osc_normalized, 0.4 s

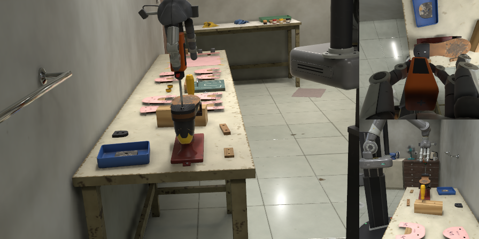R 237 481 315, 3 1 -100, 86 -52 2, 35, tips 0 -30 175, 30 103 174, 0 29 178, -30 100 175. Base. Camera -993 926 518, 91 -32 -28, -35 -93 -8

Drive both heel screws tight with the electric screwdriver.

[0.000, 0.000, -0.010, -0.003, -0.002, 0.001, 0.73, 0.000, 0.000, 0.000, 0.000, 0.000, 0.000, 0.000, 0.000, 0.000, 0.000, 0.000, 0.000, 0.000, 0.000, 0.000]
